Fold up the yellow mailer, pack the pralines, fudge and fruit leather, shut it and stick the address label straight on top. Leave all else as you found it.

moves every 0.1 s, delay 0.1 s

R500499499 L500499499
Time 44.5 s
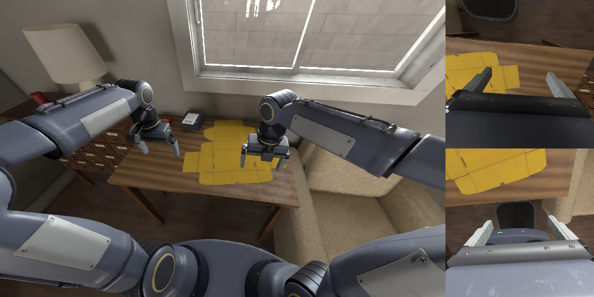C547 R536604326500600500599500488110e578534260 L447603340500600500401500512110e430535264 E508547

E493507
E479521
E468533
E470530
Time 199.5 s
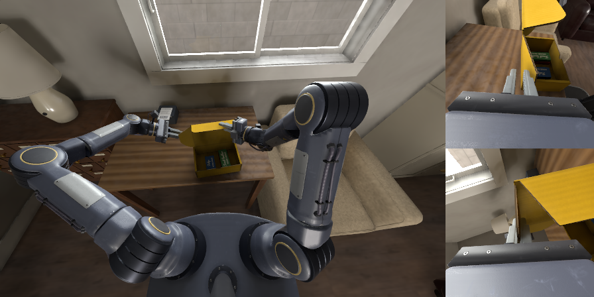C554 R500626374418520554506596473002e554545306 L456644370587546516518500402014e385584291 E500554

L530496473502494493500
L537499483502493492500
L538502495502492492500
L533503504502493492500
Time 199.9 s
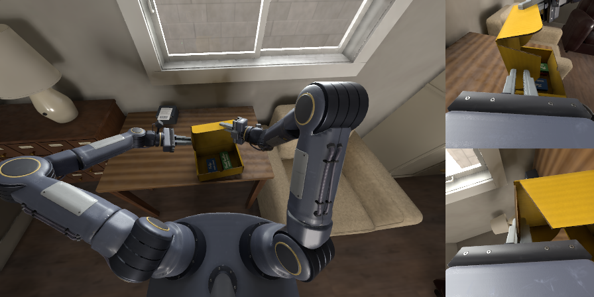C554 R501626375420520556506596474002e554545306 L469644363589536527529500404014e381587286 E500554

L529502510503495492500
L524503513502497495500
L518503515502498497500
L512502513
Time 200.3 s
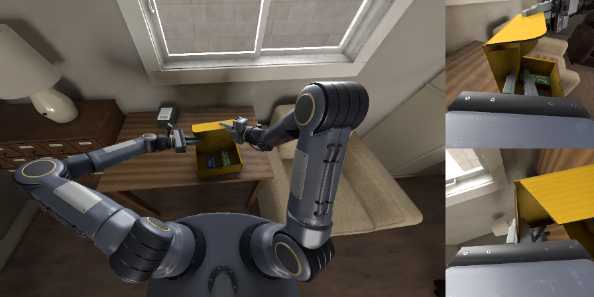C554 R501626375420520557505596474002e554545306 L478645369590528533535500406014e382597292 E500554

L505501508
L496497494500500501500e498498495
L487495481499501502500e493489483
L475494475498502505500e492477475
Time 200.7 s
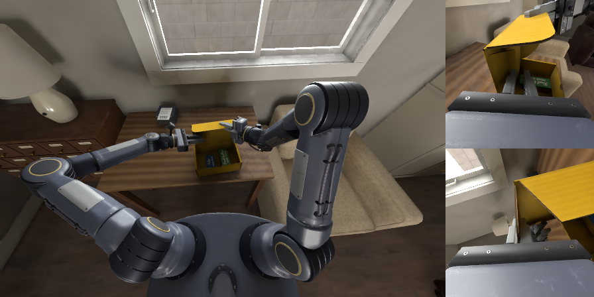C554 R500626375420519557505596474002e554545305 L477645367590529533534500406014e381596290 E500554

L465494475498504507500
L458493480498505508500
L456491486497506509500
L456490491498508509500
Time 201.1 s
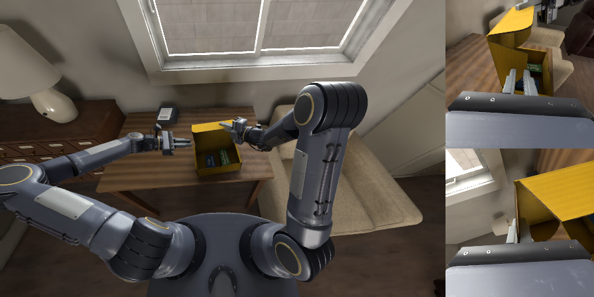C554 R500626375420520556505596474002e554545306 L460642359588540526528500404014e380583280 E500554

L458489495498508508500
L473493497499505505500
hold
L500499499500501500500
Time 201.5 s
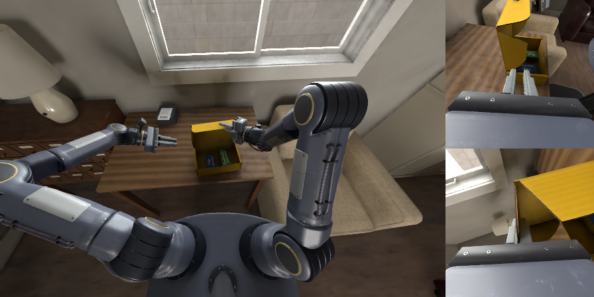C554 R500626375420520557505596474002e554545306 L448639357586547519521500402014e382577278 E500554

hold
hold
R504503481511498503500 L504489502499500504500
R508507463522496504500 L507479505499500507500e512480503
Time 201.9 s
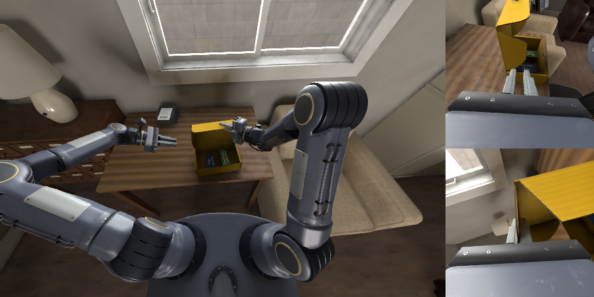C554 R501626372419515557504598480002e554546307 L449638358586549518520500402014e384575278 E500554

R512513456524497505500 L509475506499500508500
R511518454522498504500 L512478506499499507500
R510524455520499504500 L531488505499500505500
R508527460517499503500e507553538 L551499503499500502500
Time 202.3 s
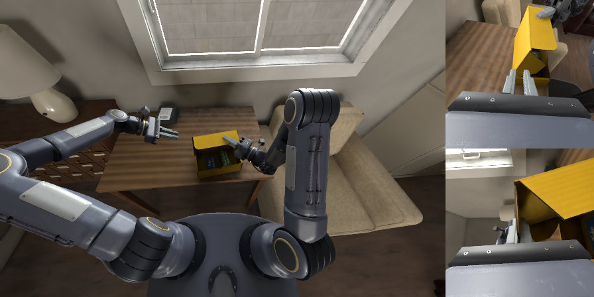C554 R505633354418488556496599515002e554561322 L456630361580557517520500402014e390566281 E500554

R505519476510499501500e510536523 L559505502
R502508490 L558506499
L543508492
L527511487
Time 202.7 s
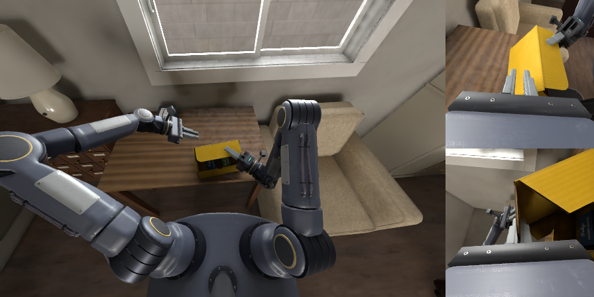C554 R506637348418482554494597524002e557571327 L479633360580558517520500402014e395565290 E500554

L513508490
hold
hold
L500499499
R500501498500500499516
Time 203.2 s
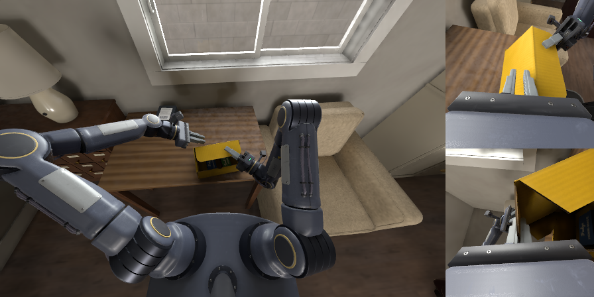C554 R507637348418482554494597524002e557571327 L482635358580557517521500402014e395566291 E500554

hold
hold
R500501499499499499500
hold
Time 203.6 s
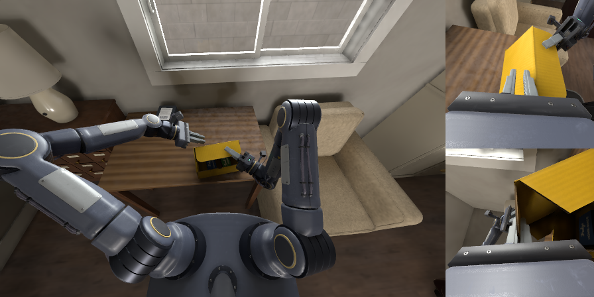C554 R506638348418482554495597524015e557571328 L482635358580557517521500402014e395566291 E500554

hold
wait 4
R500500499
R499501499
hold
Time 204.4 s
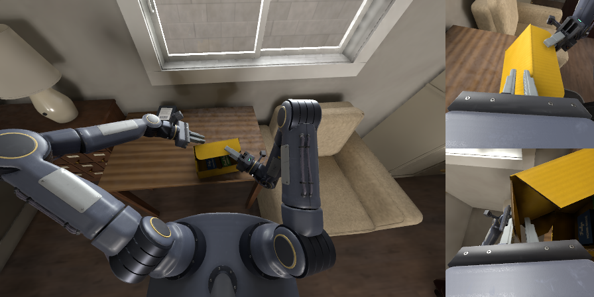C554 R506638348418483554495597523018e556571327 L482635358580557517521500402014e395566291 E500554

hold
R501499499
R503499497498500501500
R515502489484498507500e535500496 L500500498
R528506481472497512500e556498492
